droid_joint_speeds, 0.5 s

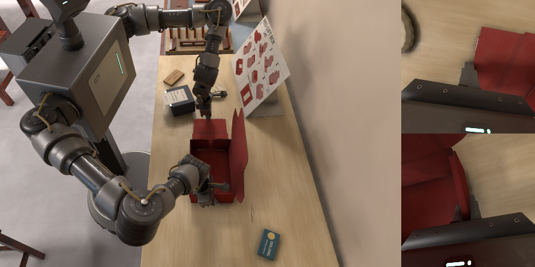R joints 90 31 -116 107 -54 -26 -33, 551 -201 26, 35 8 -93, 24 -97 1, 9. L joints 95 21 -126 119 -62 -17 16, 436 200 15, 11 8 -99, 20 -98 -6, 0. Torso joints 706. Base. Camera 595 -601 1028, -14 56 -82, 97 23 0

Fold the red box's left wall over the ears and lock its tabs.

[0.00, 0.00, 0.00, 0.00, 0.00, 0.00, 0.00, 0.92, 0.02, 0.17, 0.05, 0.30, 0.05, -0.43, 0.38, 0.95, 0.000, 0.000, 0.000, 0.002]
